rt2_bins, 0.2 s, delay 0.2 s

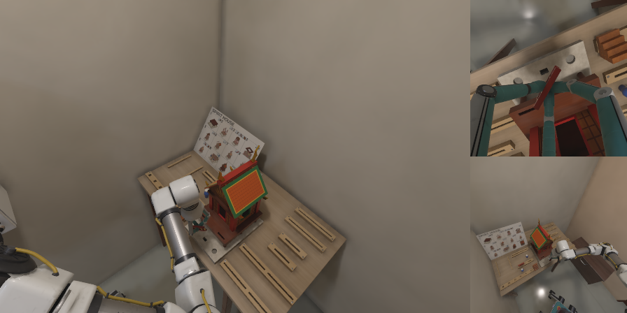R 479 -295 155, 16 0 -99, 95 27 16, 0, tips 0 -10 200, 5 3 199, -3 2 199. Base. Camera 69 -596 1037, 67 27 -69, 44 -90 7

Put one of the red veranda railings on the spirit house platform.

0 132 113 122 135 125 101 255 128 128 128 128 128 128 128 128 128 128 128 128
